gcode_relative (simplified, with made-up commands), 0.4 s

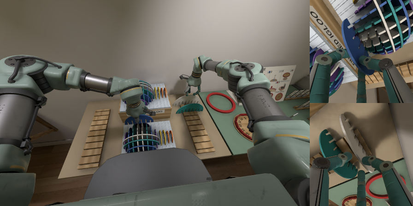R 645 -341 142, -1 0 -100, 51 -86 -1, 31, tips 0 -31 147, 8 5 147, -27 15 147. L 431 47 199, 15 0 -99, -99 0 -15, 26, tips 0 3 144, 26 -15 147, -26 -14 147. Base. Camera 105 -10 684, 65 -7 -76, -11 -99 0

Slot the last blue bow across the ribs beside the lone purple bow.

T1 G91 G1 X-0.9 Y0.3 Z-6.4 A0.0 B-0.4 C-0.5 S31.6
T2 G91 G1 X0.6 Y-0.8 Z-8.2 A-0.4 B0.9 C0.0 S23.0
